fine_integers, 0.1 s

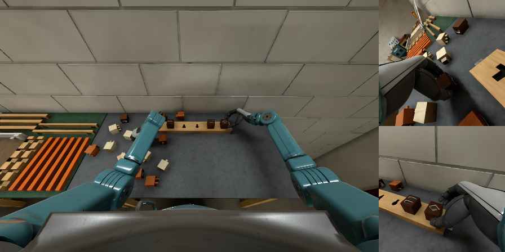R 572 -226 77, 1 62 -78, 100 -1 1, 50, tips 15 13 125, 21 79 125, 4 79 125. L 473 250 30, 0 0 -100, -1 -100 0, 38, tips 16 -19 125, 21 -71 126, 4 -72 125. Base. Camera 108 0 641, 61 0 -79, 0 -100 0
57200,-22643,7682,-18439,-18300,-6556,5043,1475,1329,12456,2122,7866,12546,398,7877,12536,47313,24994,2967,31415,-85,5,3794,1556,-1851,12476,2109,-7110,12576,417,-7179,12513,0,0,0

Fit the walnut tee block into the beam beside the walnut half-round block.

54496,-23458,10745,-18419,-18309,-6559,5188,1484,1310,12455,2120,7961,12544,404,7960,12529,47270,24992,2981,31417,-90,9,2234,1505,-2146,12426,2106,-6894,12565,416,-6808,12506,-8,7,0
